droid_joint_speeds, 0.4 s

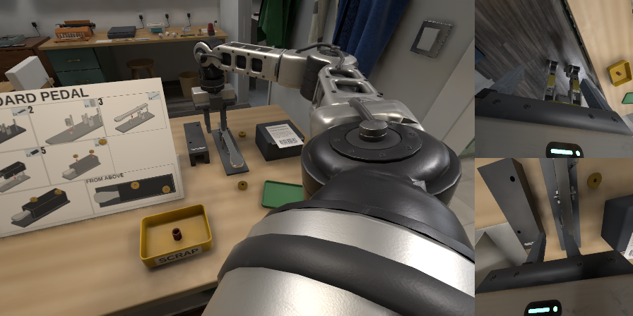R joints 76 77 -75 74 -92 92 -138, 413 -539 95, -3 3 -100, -71 -71 0, 33. L joints 132 43 -102 107 -56 98 -117, 367 168 315, 0 0 -100, 0 -100 0, 110. Torso joints 386. Base. Head -61 40. Camera 81 -74 449, 37 -67 -64, -87 -49 0

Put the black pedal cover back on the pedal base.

[0.07, -0.52, 0.03, -0.57, -0.18, -0.03, -0.08, 0.33, 0.00, 0.00, 0.00, 0.00, 0.00, 0.00, 0.00, 0.00, 0.000, 0.000, 0.000, 0.000, 0.00, 0.00]
